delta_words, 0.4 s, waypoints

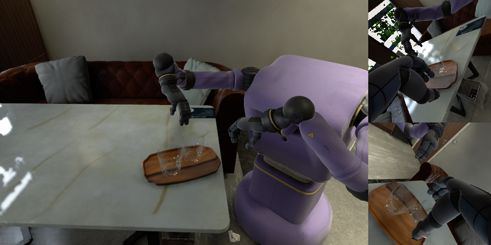R -25 414 703, -5 99 -16, 46 -12 -88, 78, tips 17 -12 104, 26 82 106, 7 82 106. L 177 432 582, -18 98 8, 81 20 -55, 28, tips 17 -18 106, 26 -62 106, 7 -62 106. Camera 596, -1 53 85, 100 1 0

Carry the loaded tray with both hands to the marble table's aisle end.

R left 40 down 18 away 7 tipnear 3 cw 1 tipright 5 close 36t500521502i500480500m500480500 L left 27 down 33 tipaway 2 cw 8 tipleft 2 close 1t500500500i500500501m500500501
